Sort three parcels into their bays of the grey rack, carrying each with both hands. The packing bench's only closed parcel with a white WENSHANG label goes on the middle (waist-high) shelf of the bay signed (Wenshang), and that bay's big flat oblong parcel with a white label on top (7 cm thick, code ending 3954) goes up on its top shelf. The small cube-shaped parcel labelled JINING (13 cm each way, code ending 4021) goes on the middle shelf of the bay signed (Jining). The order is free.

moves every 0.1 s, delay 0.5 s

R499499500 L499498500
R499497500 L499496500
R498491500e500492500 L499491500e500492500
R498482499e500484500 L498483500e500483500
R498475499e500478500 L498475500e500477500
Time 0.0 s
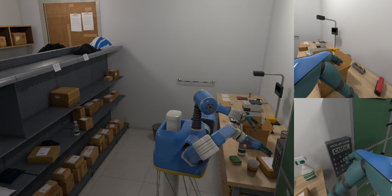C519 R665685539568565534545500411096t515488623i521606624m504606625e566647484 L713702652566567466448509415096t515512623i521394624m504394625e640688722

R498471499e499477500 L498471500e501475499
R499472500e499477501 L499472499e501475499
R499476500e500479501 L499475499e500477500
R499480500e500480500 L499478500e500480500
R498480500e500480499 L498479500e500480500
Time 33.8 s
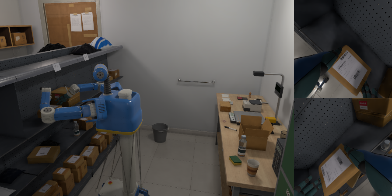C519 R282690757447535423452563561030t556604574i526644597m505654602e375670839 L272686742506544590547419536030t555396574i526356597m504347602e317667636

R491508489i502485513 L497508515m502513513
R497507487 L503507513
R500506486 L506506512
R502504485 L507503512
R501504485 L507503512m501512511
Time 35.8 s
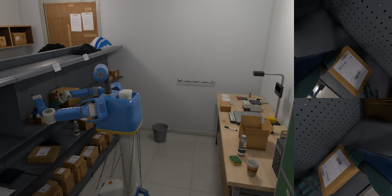C519 R260705763447534423451562561027t556604574i526641599m503651604e366680831 L249702746506543590548420536027t555396574i527359599m504349605e313674649

R534490500i500499501m502507494e520494515 L529490482i500500501m500494494
R544489495i501507494m503508492e524491517 L541489482i502493493m501491492
R551488491i501510491m502507493e525490516 L549487483i502491492m501492492
R555488488i501509491e527490516 L554487484i502492492m501496495
R556487487i501507493 L555487484i501495495m500498498
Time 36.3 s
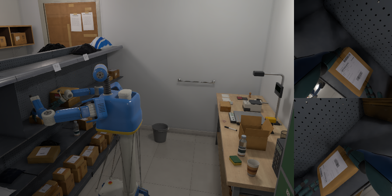C519 R263704767450532420449564557019t556604574i525631609m501644611e370679835 L250700741509540591548418531020t555396574i525367607m504356611e314675644

R555488487i501505495 L555488484e519488469
R553490487 L553490483
R546499487 L546498483501501501500
R537510487e513514505 L537511482501501503500
R523524488500499501500e505538498 L524525482501501505500
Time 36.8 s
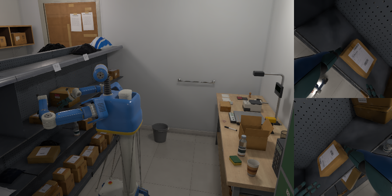C519 R287699763450531419448564557028t556604574i526640601m504653602e383675844 L273695732508539592548418531028t555396574i526359599m505348603e321674627

R511537488e502559493 L513539481501501506500
R503546489500500501500e503569487 L506548480502501507500
R501548489e508572481 L503551480503500508500
R501550489501500502500e515573475 L503553479503500509500
R501550489e521569470 L504553480502500509500
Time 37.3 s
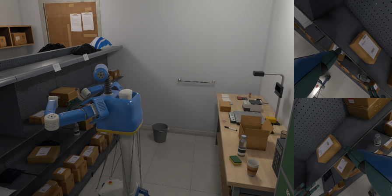C519 R310699757450531419448564557030t556604574i527644597m504654602e394673848 L296695723507538592551419530030t555396574i527357597m504346602e332669611

R501549489e522557470 L504553480502500510500
R500547488500501502500e518541475 L504552480503500511500
R500546486e513530479 L504551479503500512500
R500545483501500503500e511527478 L505550479503499514500
R501544481502500507500e516529474 L505548479504499516500e542552494
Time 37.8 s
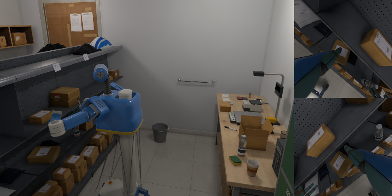C519 R312724751450531419446562557030t556604574i527644597m504654602e398707841 L298721713503535594562426526030t555396574i527357597m504346602e344676600

R504547480503501512500e525533467 L506549478505500517500e551559499
R506544480504501515500e534536460 L505545478504500516500
R506541482504500515500e537535454 L505541481503499514500
R504531487503500511500e530526460 L504532486502499511500
R502521492502500507500e519515472 L502522491502499507500
